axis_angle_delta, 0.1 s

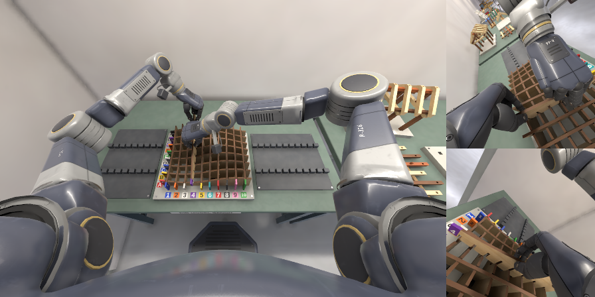R 454 127 143, 17 14 -98, -1 99 14, 1, tips 14 39 125, 24 55 125, 6 55 126, -10 43 56, -22 42 51. L 563 130 174, -11 13 -99, -1 99 14, 0, tips 15 -39 124, 16 -54 126, 7 -45 63, -10 -43 56, -22 -41 51. Base. Head 0 57. Camera 103 1 661, 54 0 -84, 0 -100 0

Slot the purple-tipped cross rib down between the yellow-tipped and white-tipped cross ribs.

right position: 0.0 0.0 -0.7; rotation: -0.91 0.42 -0.03 0.2; gripper: 0.0; thumb: 0.1 2.1 -0.8; index: -0.2 -1.1 -0.5; middle: -0.1 -1.3 -0.7; ring: 0.0 0.0 0.0; little: 0.1 0.0 0.1
left position: 0.2 0.0 -0.8; rotation: -0.96 0.28 -0.01 0.3; gripper: 0.1; thumb: 0.1 -1.8 -0.7; index: 0.4 1.9 -0.9; middle: 0.0 0.0 0.0; ring: 0.0 0.1 0.0; little: 0.0 0.0 0.0
base: 0.0 0.0 0.0
